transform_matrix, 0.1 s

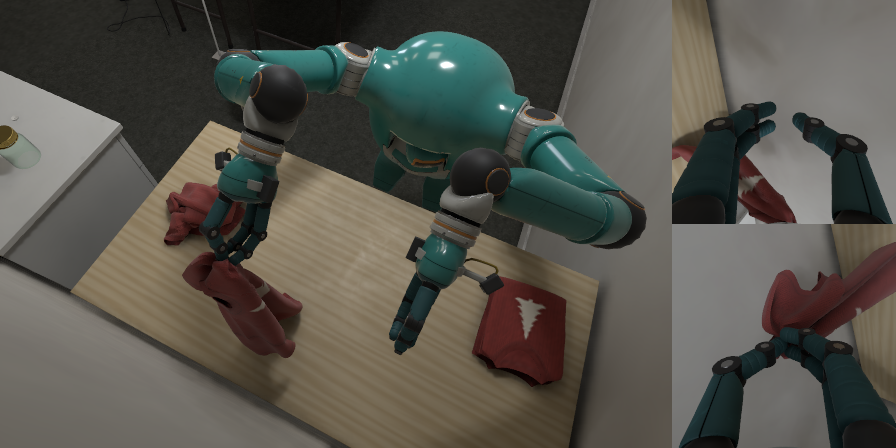R 692 -154 431, 78 -1 -62, -57 37 -73, 0, tips 0 -5 142, 12 4 144, -12 7 145. L 684 121 413, 83 -1 -55, 55 -1 83, 18, tips 0 18 145, 12 -17 147, -12 -17 147. Base. Camera 812 75 950, -40 -19 -90, -44 90 1
right matrix: -0.238 -0.574 0.783 0.692 -0.930 0.367 -0.014 -0.154 -0.279 -0.732 -0.622 0.431; gripper: 0.000; thumb: 0.000 -0.005 0.142; index: 0.012 0.004 0.144; middle: -0.012 0.007 0.145
left matrix: 0.010 0.553 0.833 0.684 1.000 -0.005 -0.008 0.121 0.000 0.833 -0.553 0.413; gripper: 0.018; thumb: 0.000 0.018 0.145; index: 0.012 -0.017 0.147; middle: -0.012 -0.017 0.147
base: 0.000 0.000 0.000

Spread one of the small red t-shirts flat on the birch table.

right matrix: -0.321 -0.546 0.774 0.689 -0.872 0.489 -0.016 -0.154 -0.370 -0.680 -0.633 0.435; thumb: 0.000 0.014 0.131; index: 0.012 -0.011 0.136; middle: -0.012 -0.011 0.136
left matrix: 0.009 0.549 0.836 0.678 1.000 -0.004 -0.008 0.120 -0.001 0.836 -0.549 0.410; gripper: 0.022; thumb: 0.000 0.020 0.146; index: 0.012 -0.019 0.147; middle: -0.012 -0.019 0.147
